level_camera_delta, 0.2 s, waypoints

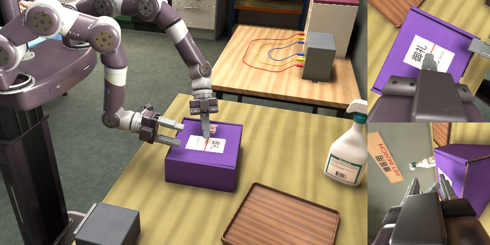R -8 626 946, 96 17 -22, -17 99 4, 53. L 88 662 1005, 11 80 -58, -99 9 -6, 0. Base. Camera 1659, 1 52 85, 100 -2 0

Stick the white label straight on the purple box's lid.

R497482465500500499540 L499513501500500501500 B500500500
